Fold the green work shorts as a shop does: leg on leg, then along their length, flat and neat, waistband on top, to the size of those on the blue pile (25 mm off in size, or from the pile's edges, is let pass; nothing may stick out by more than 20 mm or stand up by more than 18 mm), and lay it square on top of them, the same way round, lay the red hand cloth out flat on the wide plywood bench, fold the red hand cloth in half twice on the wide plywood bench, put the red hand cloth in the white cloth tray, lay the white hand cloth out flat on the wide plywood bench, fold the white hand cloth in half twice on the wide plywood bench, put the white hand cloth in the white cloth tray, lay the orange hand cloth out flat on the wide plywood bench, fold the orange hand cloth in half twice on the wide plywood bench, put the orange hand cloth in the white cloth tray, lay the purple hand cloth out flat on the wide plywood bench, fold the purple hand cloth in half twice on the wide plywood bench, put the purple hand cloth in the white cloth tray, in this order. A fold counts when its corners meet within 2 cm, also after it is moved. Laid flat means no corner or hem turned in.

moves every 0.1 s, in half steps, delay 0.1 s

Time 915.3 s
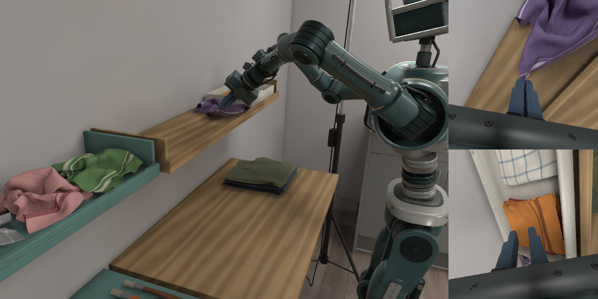C520 R527566646440575527568566470018e616575636 L496576561434569531574567506002e550517475

L484504466486526505500e494510459
L484506466486524505500
L483508464487524507500
L483508464487522507500e494520459
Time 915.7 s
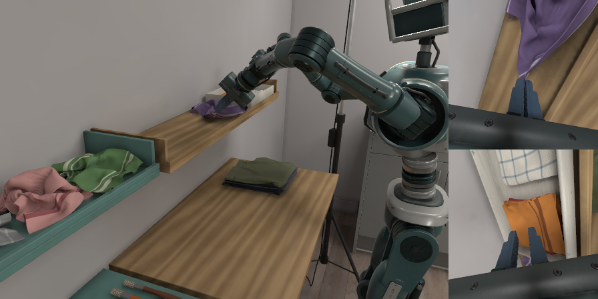C520 R527566646440575527568566470018e616575636 L492577554438570535570570484002e549520465

L487506471490516504500e493524466
L492504483494510503500e494520479
L495502491
hold
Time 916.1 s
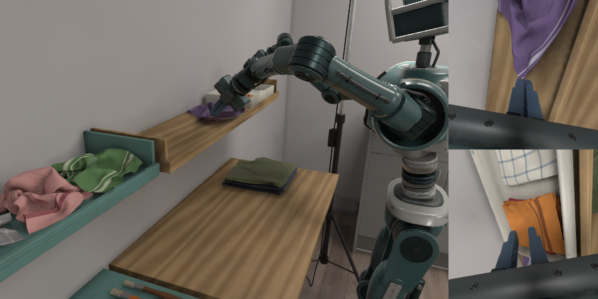C520 R527566646440575527569566470018e616575636 L490578547440571538564570470002e548524458

hold
hold
L497500497
L495502491499502501500
L486504483497504500500
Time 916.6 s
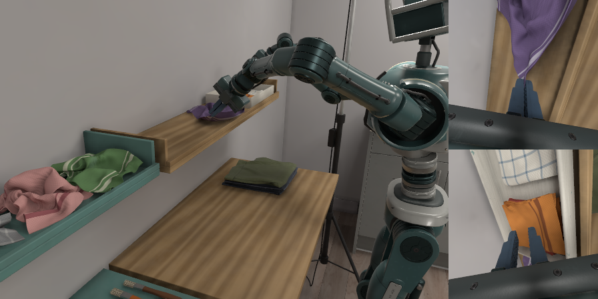C520 R527566646440575527568566470018e616575636 L489578547440571538564571470002e548525457

L479504478497506500500
L477502475497506503500
L477502475497506503500
L478504474497506503500
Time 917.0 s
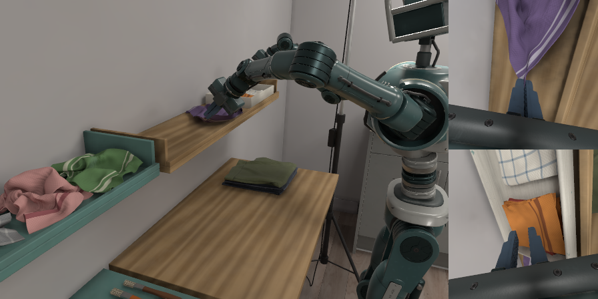C520 R527566646440575527568566470018e616575636 L485579542441571539562571465002e547527454

L478504474497506503500
L475504474499504501500
L477502475499504501500
L477502475499504501500
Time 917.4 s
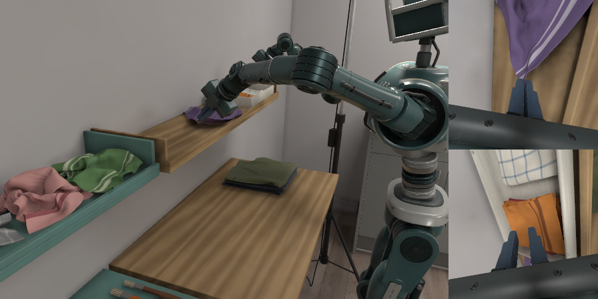C520 R527566646440575527568566470018e616575636 L479580536442571540560571462002e547529450

L477502475499504501500
L475502474499504501500
L478502477499504501500
L484502482
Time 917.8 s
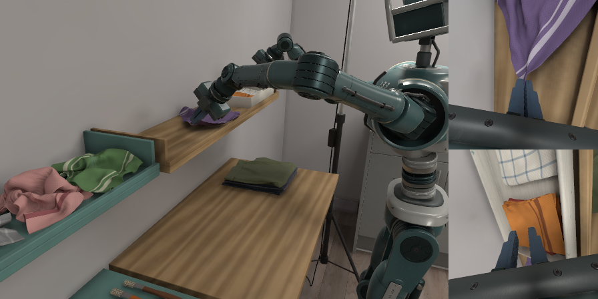C520 R527566646440575527568566470018e616575636 L474580530442571541558571459002e547532446

L490502490
L496500496500502500500
hold
hold
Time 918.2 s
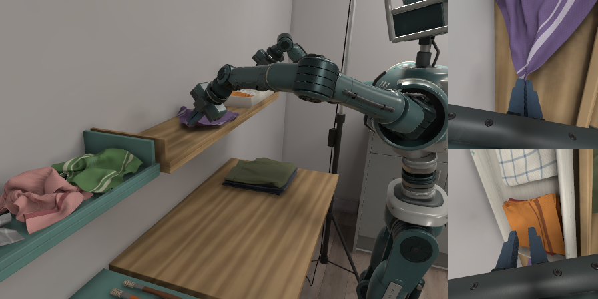C520 R527566646440575527568566470018e616575636 L472581528443571542557571458002e547533445

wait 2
L503494503
L505486506
L510474507501500504500e507482502
L514464512503500506500
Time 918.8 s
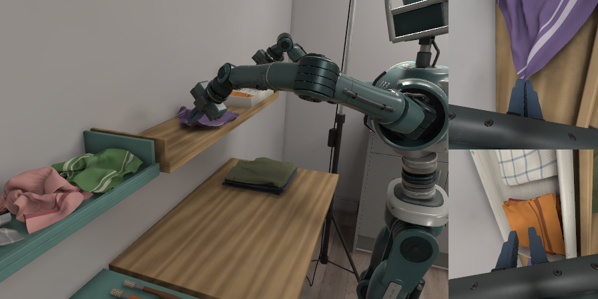C520 R527566646440575527569566470018e616575636 L473579529443571542557571458002e548533445

L515458513503500506500
L515458516504500504500
L515458516504500504500
L516458515503500506500
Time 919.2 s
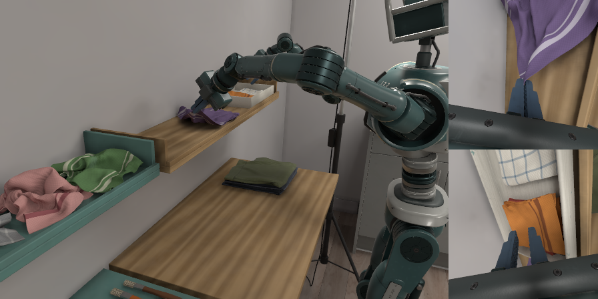C520 R527566646440575527568566470018e616575636 L476570532440567544554574460002e549529445

L518458516504500507500
L518460516504500507500
L518458516504500507500
L519460518505502506500
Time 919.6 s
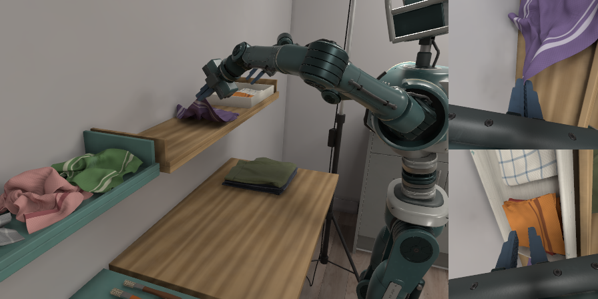C520 R527566646440575527568566470018e616575636 L480561535437563545550578463002e551525445

L521460519505502506500e510480502
L522460518504500507500
L521458516504500507500
L518458516505500506500
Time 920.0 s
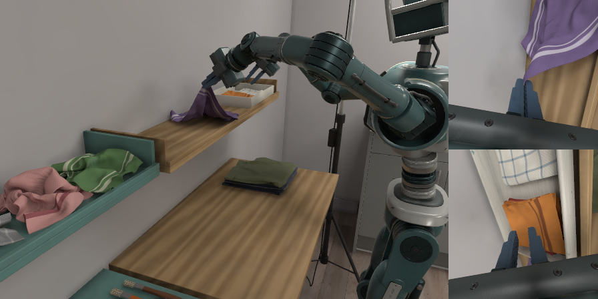C520 R527566646440575527569566470018e616575636 L484552539434558548546582465002e553521445

L516458518505500506500
L515458516504500507500
L515456516504500507500
L514456515505500506500
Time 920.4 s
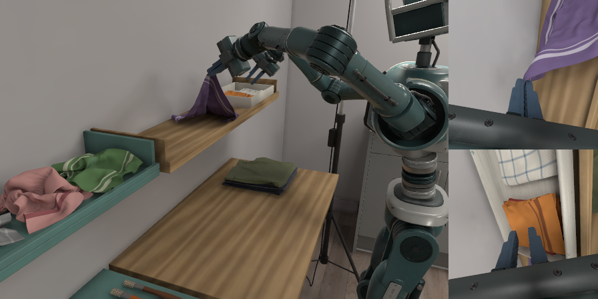C520 R527566646440575527569566470018e616575636 L488543543431553550542585468002e555518446

L511458512504500504500
L509460513504500504500e511482509
L507468510504500504500
L505480506
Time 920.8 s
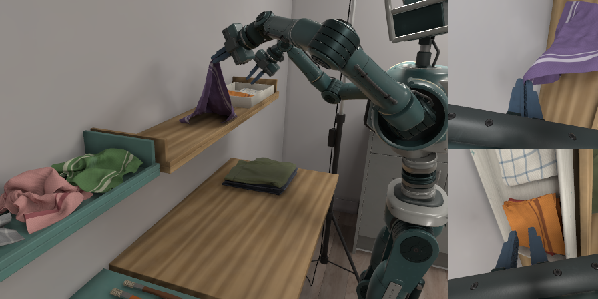C520 R527566646440575527568566470018e616575636 L491533546429549552539587471002e557515448

hold
hold
hold
hold
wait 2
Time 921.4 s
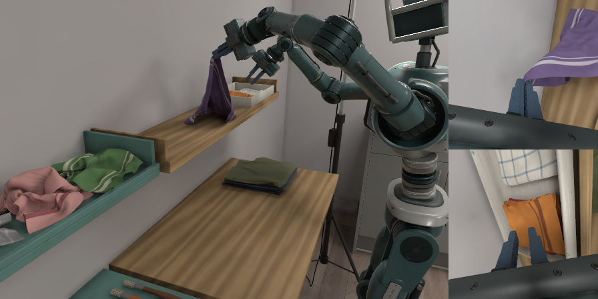C520 R527566646440575527568566470018e616575636 L492531547429547552538588472002e557514449

L500494500500500503500
L500486500
L500476500503500503500
L500470500503500503500
L499468499503500503500
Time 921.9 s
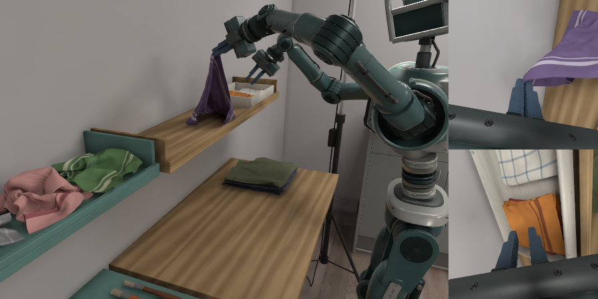C520 R527566646440575527568566470018e616575636 L492528547428546552537589473002e558513449

L494470500504500504500
L486472505
L477476508501500504500
L473486509
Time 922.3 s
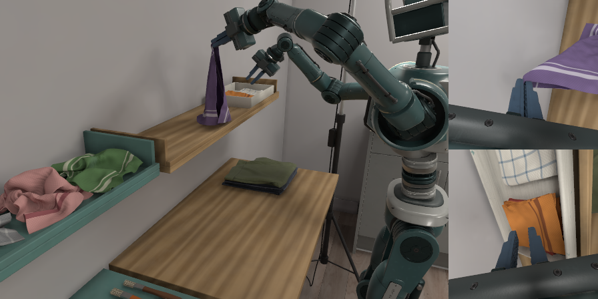C520 R527566646440575527568566470018e616575636 L490521547427543553535590475002e558513450

L470496506
L470502503
L470506503
L469510502
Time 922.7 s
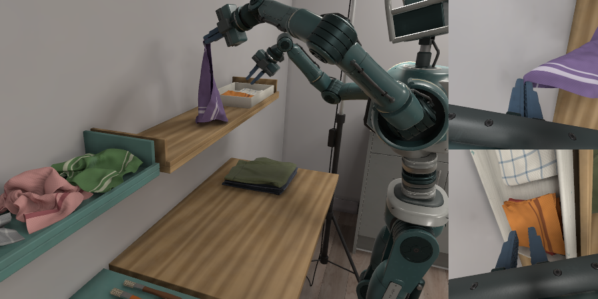C520 R527566646440575527568566470018e616575636 L484520548427542553534591475002e556513453

L470514500
L476514501
L486510500
L494504500
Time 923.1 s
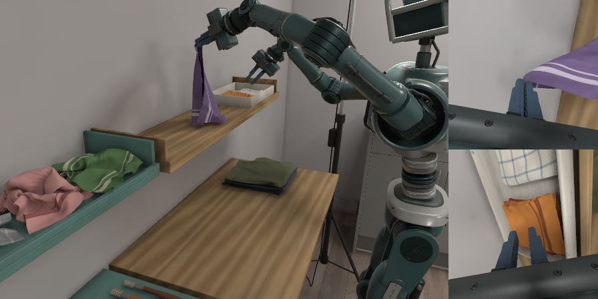C520 R527566646440575527569566470018e616575636 L477523548427542553534591475002e554516455

hold
hold
L500500500
hold
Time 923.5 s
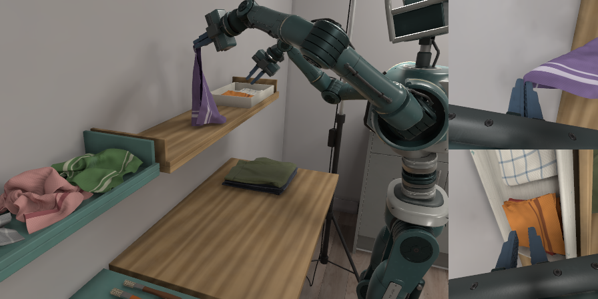C520 R527566646440575527568566470018e616575636 L477523548427542553534591475002e553516456

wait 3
B499500500
B493501500
B480502500
B465504499
B453505499
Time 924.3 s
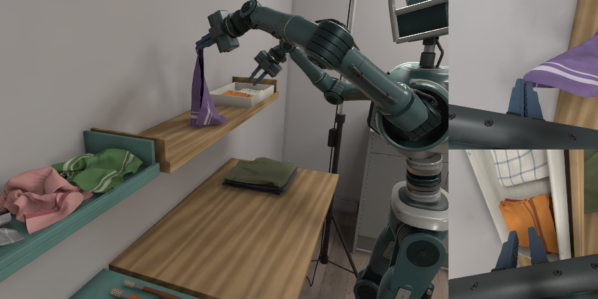C520 R531567643440575527569566470018e619575634 L480524546427543553534590474002e556516454

B447506499
B448506499
B455505499
B466504499
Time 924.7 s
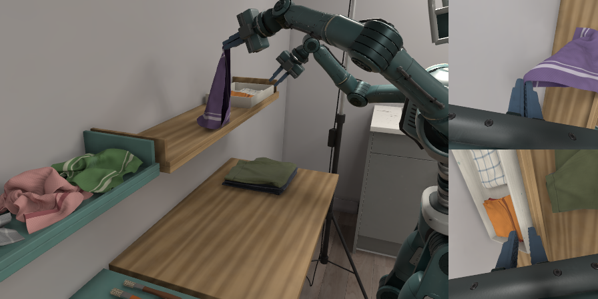C520 R552566632440575528568567470018e638575623 L502523534427542554533591475002e575516443

B480503499
hold
hold
hold
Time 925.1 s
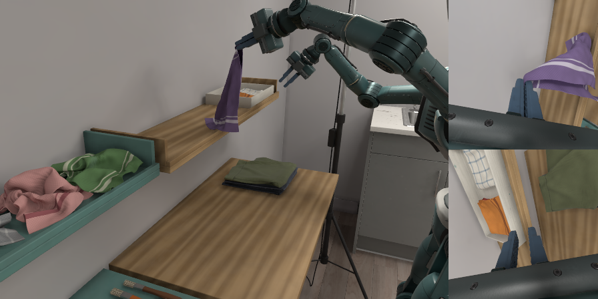C520 R559566628440575528568567470018e647575618 L508523531427542554533591474002e584516438

hold
hold
hold
hold
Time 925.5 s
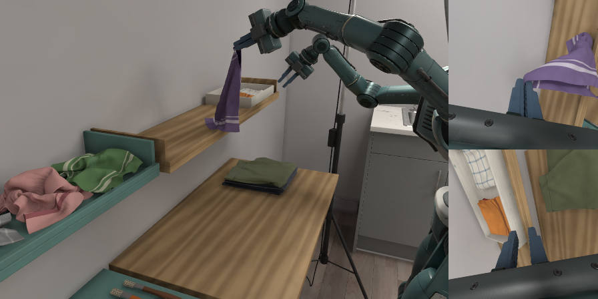C520 R558566628440575528568566469018e647575618 L508523531427542554533591474002e583516438

hold
hold
hold
hold
